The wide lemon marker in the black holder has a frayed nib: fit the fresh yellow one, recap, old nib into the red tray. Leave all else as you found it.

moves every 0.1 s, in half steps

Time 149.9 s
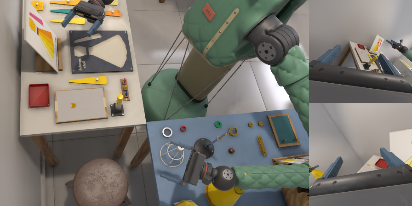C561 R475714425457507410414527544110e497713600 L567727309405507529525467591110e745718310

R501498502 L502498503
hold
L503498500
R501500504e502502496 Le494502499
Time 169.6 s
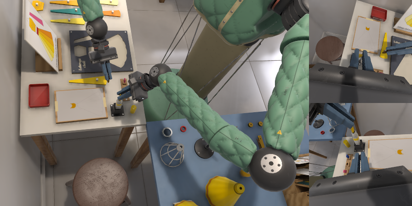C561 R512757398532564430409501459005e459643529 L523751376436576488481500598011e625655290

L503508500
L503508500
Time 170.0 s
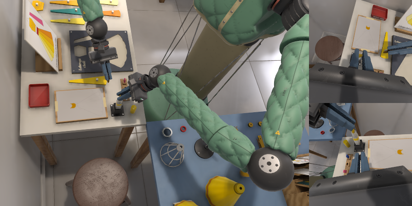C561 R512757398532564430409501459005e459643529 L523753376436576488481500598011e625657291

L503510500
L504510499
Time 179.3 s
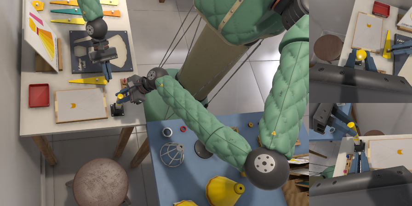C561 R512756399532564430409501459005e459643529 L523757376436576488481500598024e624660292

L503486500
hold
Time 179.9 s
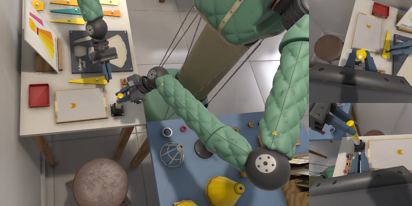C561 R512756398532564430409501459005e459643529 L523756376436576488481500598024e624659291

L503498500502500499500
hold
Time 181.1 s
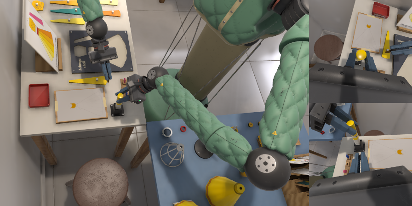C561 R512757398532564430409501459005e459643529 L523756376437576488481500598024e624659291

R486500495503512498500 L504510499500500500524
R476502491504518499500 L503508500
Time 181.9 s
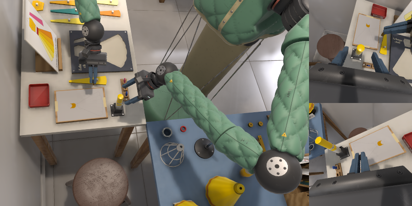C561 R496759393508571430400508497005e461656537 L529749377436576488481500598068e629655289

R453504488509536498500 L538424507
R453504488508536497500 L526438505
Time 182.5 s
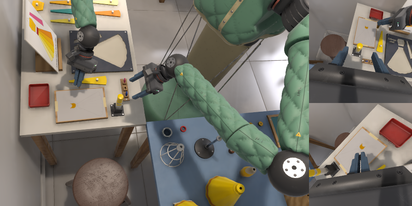C561 R478762389483579441409511541005e462664534 L535735378437576488481500598068e633647287

R453502488509536496500
R456502491509536496500
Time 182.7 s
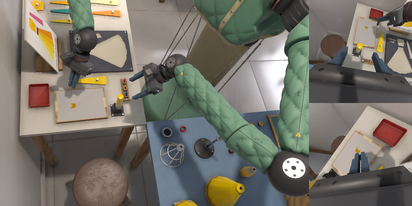C561 R472762388476581446416511553005e462665531 L535735379437576488481500598071e633647287

R457504490510536497500
R457504490510534497500
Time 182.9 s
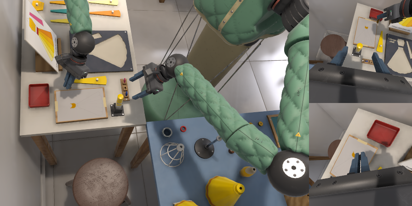C561 R467763387471583453424510564005e462667528 L535735379437576488481500598071e633647287

R456504491509534496500
R454502489508536497500
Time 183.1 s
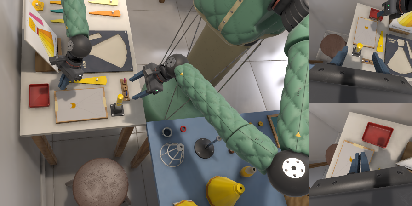C561 R462764385467585460434509574005e462667524 L535735379437576488481500598071e633647287

R457502490509536498500
R458504491510534497500
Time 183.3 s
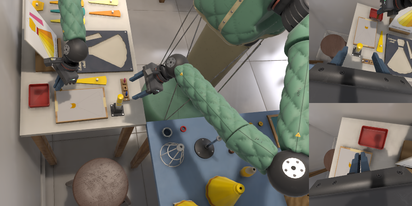C561 R457764384463587467444507583005e462668520 L535735379437576488481500598071e633647287

R457504492509534496500
R460504493509532496500
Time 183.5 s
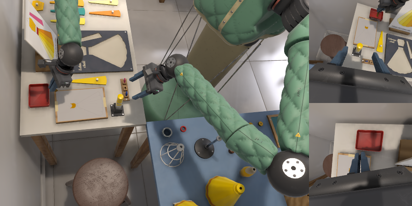C561 R452765384461589475455505589005e462669515 L535735378437576488481500598071e633647287

R465506494508530497500
R468506494506524498500
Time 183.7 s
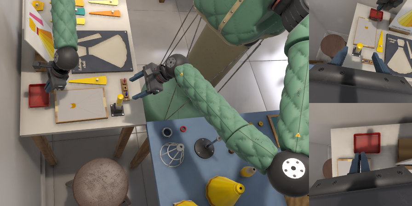C561 R448766383460590482465503594005e462670511 L535735378437576488481500598071e633647287

R470510497504518499500
R462520496504514499500
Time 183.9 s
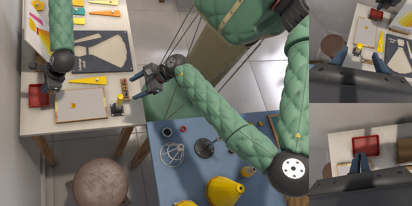C561 R444768382459590486471502596005e462671509 L535735378437576488481500598071e633647287

R454530495504512499500
R459526498502510499500
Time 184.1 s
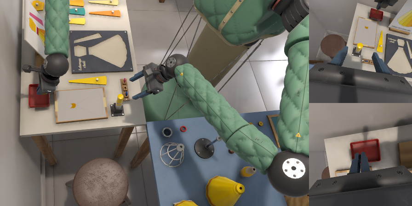C561 R440771382459591489474500597005e463672506 L536735379437576488481500598071e633647287

R477516500500506500500
R491508502
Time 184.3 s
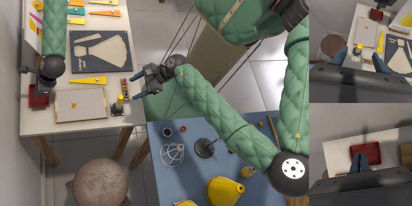C561 R437774382459591490477500597005e463674505 L535735378437576488481500598071e633647287

hold
R501496502
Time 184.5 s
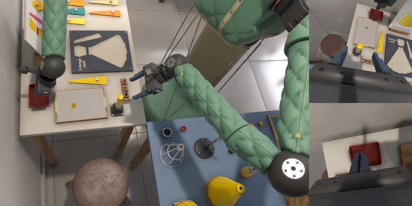C561 R437774382459591490477500597005e463674504 L535735379437576488481500598071e633647287

hold
hold
hold
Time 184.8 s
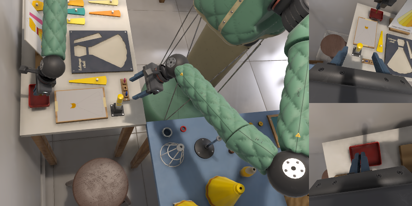C561 R436774382459591490477500597005e463674504 L535735378437576488481500598071e633647287

R506512501
R507528502
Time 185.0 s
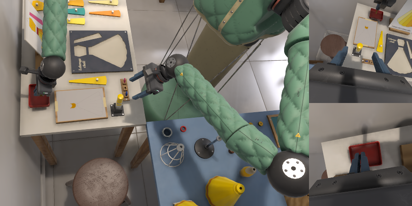C561 R437776382459591490477500597005e463674504 L535735378437576488481500598071e633647287

R507534502
R504526499500500500517e507516472
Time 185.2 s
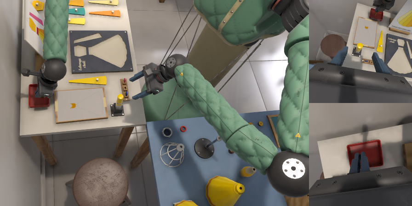C561 R437780382459591490477500597005e464677503 L535735378437576488481500598071e633647287

R504514499
hold
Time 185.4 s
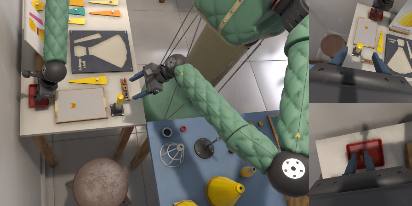C561 R437781382459591490477500597022e464677502 L535735378437576488481500598071e633647287

hold
R503494500
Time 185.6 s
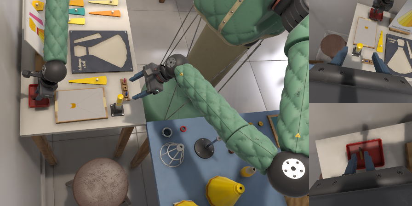C561 R437781382459591490477500597022e464677502 L535735378437576488481500598071e633647287

R503482500
R503466500
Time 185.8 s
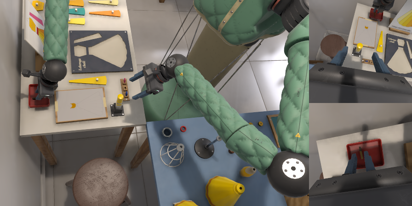C561 R438779382459591490477500597022e464676503 L535735378437576488481500598071e633647287

R507448502
R511438504500500503511
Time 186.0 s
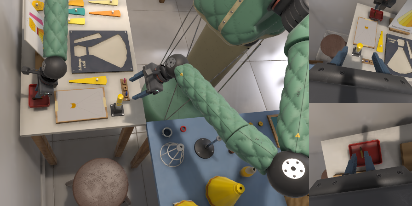C561 R438773382459591490477500597022e463674504 L535735378437576488481500598071e633647287

R523438508498500511500
R537442510496500518523
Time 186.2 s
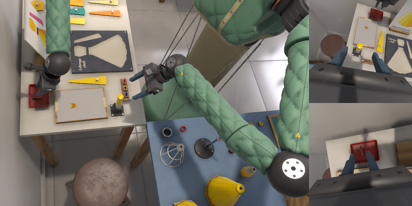C561 R441767383454588489477500597043e462671506 L535735379437576488481500598071e633647287

R547444510495500524500
R548446511494502525504
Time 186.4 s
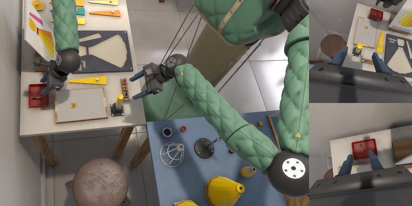C561 R445762384448585488477500597046e462670508 L535735379437576488481500598071e633647287

R540458510494502519500
R525474506497500512500
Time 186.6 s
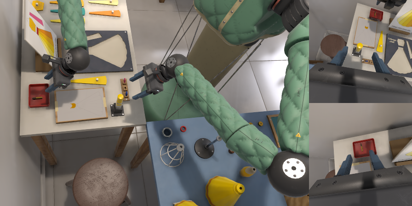C561 R450757385441580486477501597050e462669510 L536735379437576488481500598071e633647287

R511488502
hold
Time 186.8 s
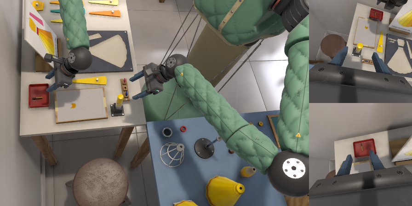C561 R451757385440579485477501597050e462669510 L535735378437576488481500598071e633647287

hold
hold
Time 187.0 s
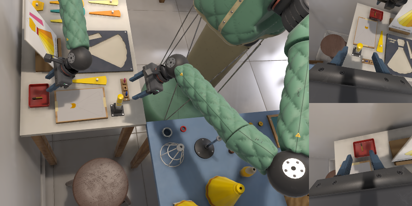C561 R451757385440579486477501597050e462669510 L535735378437576488481500598071e633647287

hold
hold
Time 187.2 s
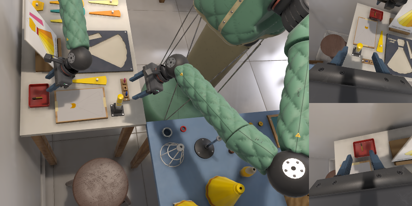C561 R451757385440579486477501597050e462669510 L535735378437576488481500598071e633647287

hold
hold
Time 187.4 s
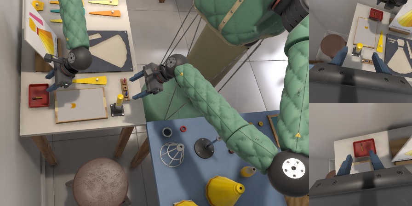C561 R451757385440579486477501597050e462669510 L535735379437576488481500598071e633647287

hold
hold
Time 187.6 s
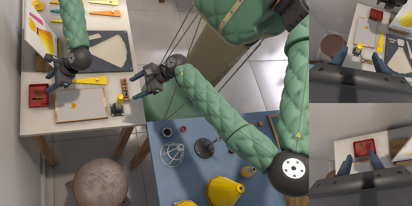C561 R451757385440579486477501597050e462669510 L535735379437576488481500598071e633647287

done
